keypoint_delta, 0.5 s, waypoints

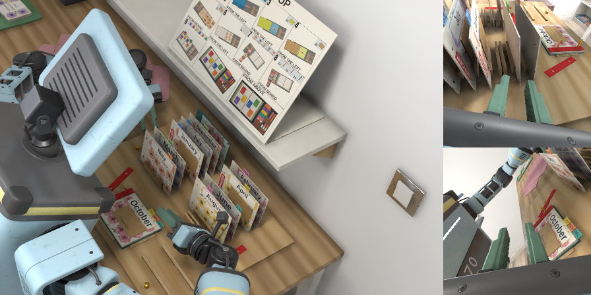R -12 1233 943, -66 12 74, 58 71 41, 24. L -81 1301 1317, 28 44 -85, -96 9 -27, 24. Base. Camera 1380, 7 72 69, 99 -10 0

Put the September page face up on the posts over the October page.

R500500500 L562539543568427494555448519 B500500500
